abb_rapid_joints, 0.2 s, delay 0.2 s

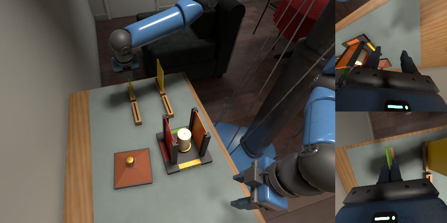R joints -12 40 41 -20 -85 -77, 640 -175 119, 1 -34 -94, -100 -3 0, 8. L joints 38 0 109 19 -101 -65, 421 390 162, 29 -18 -94, 53 85 0, 56. Torso joints 845. Base. Camera 632 480 661, -16 -61 -78, -97 25 0
T_ROB_R: MoveAbsJ [-11.9,40.1,40.7,-19.9,-84.9,-77.5], vmax, fine, tool0;
T_ROB_R: g_MoveTo 7.9;
T_ROB_L: MoveAbsJ [37.8,-0.1,108.5,19.0,-100.6,-64.7], vmax, fine, tool0;
T_ROB_L: g_MoveTo 56.1;
Set_torso [845.0];
Set_base [0.0,0.0,0.0];

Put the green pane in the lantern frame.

T_ROB_R: MoveAbsJ [-11.9,37.7,51.0,-19.8,-91.8,-81.3], vmax, fine, tool0;
T_ROB_R: g_MoveTo 0.0;
